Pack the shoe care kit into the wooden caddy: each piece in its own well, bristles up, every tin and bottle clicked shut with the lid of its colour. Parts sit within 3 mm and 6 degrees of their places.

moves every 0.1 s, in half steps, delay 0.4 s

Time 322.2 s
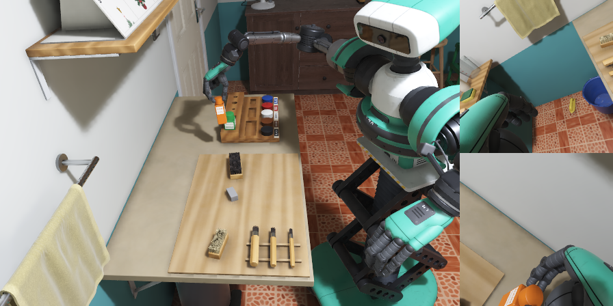C535 R474655565508599489400508501020t514527624i524562625m506563625r490543555l478542550e570621609 L563646367499600501597501523085t515503625i521403625m504403625r488403622l472402606e642661373

R519512601498506499500
R518522595498506499500
R514546569
R507564539
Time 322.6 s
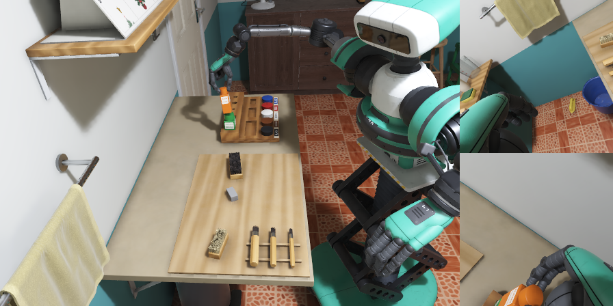C535 R479656587509599487401510505020t514527624i524562625m506563625r490543555l478542550e581618611 L564646367499600501597501523085t515503625i521403625m504403625r488403622l472402606e642661373

R503564516
R499550504
R500526500
hold
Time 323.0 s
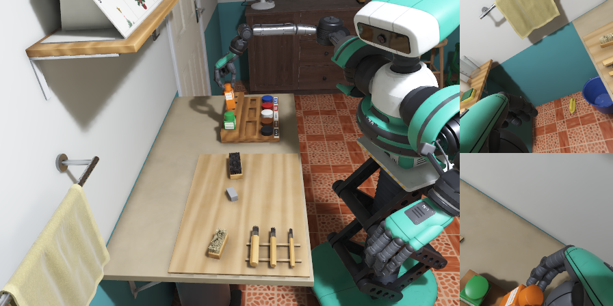C535 R482665602510598485401511508020t514527624i524562625m506563625r490543555l478542550e586617612 L564646367499600501597501523085t515503625i521403625m504403625r488403622l472402606e642661374

hold
hold
R499504498500502500500
R498510499498504501500t504526491m500487494
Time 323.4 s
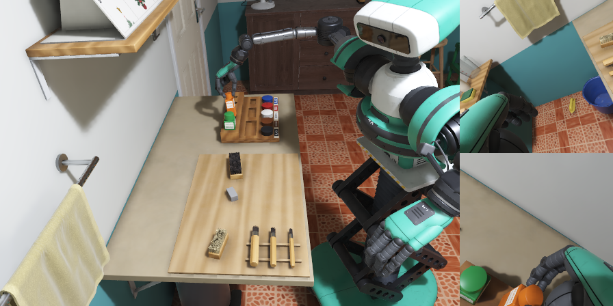C535 R482672602510598486401511508020t514527624i524562625m506563625r490543555l478542550e586617612 L563646367499600501597501523085t515503625i521403625m504403625r488403622l472402606e642661373

R497510503498504501500
R495506506
R496506507
R495506506502500499500
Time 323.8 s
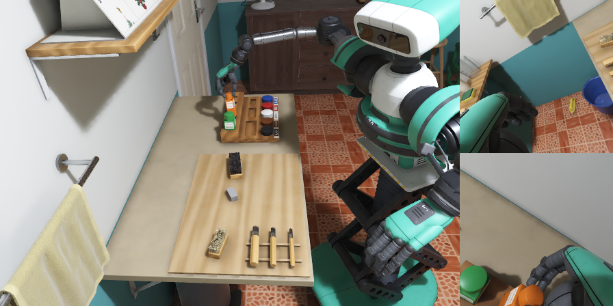C535 R482673602510598485401511509020t514527624i524562625m506563625r490543555l478542550e586617612 L563646367499600501597501523085t515503625i521403625m504403625r488403622l472402606e642661374

R501504498508500506500
R509504489514500511500
R516504483517500514500
R513506481514500513500
